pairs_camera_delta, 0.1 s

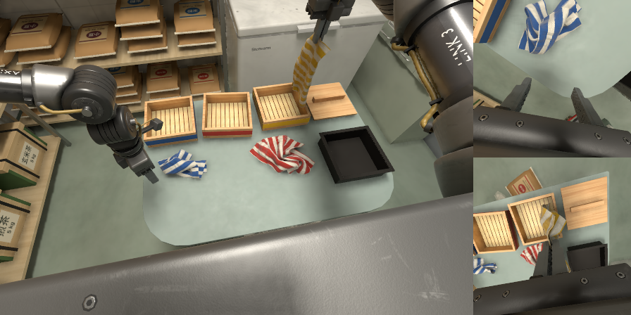R 248 -365 667, -1 46 89, 98 -15 9, 3. L -258 34 638, 0 49 87, 58 71 -40, 70. Camera 723, 0 -49 -87

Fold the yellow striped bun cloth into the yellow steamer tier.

R: position x=+3 y=-1 z=+3 rotation rx=+0.5 ry=+0.1 rz=+0.0 grip=-3 | L: position x=+0 y=+0 z=+0
